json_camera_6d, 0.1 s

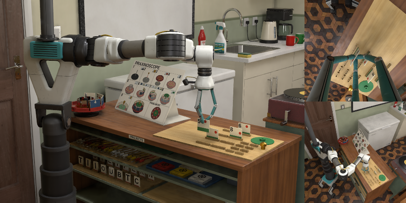R 225 83 2128, 1 97 25, 64 -20 75, 0, tips 0 -7 199, 4 4 199, -5 4 199. Base. Camera 1543, 0 -97 -25
{"arm": {"position": [0.225, 0.083, 2.128], "rotation": [-0.772, -0.154, 0.617, 0.636, -0.198, 0.746], "gripper": 0.000, "thumb": [0.000, -0.007, 0.199], "index": [0.004, 0.004, 0.199], "middle": [-0.005, 0.004, 0.199]}, "base": [0.000, 0.000, 0.000]}

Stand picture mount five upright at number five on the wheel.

{"arm": {"position": [0.203, 0.026, 2.151], "rotation": [-0.879, -0.115, 0.462, 0.477, -0.223, 0.850], "gripper": 0.005, "thumb": [0.000, 0.006, 0.194], "index": [-0.009, -0.006, 0.192], "middle": [0.009, -0.006, 0.192]}, "base": [0.000, 0.000, 0.000]}
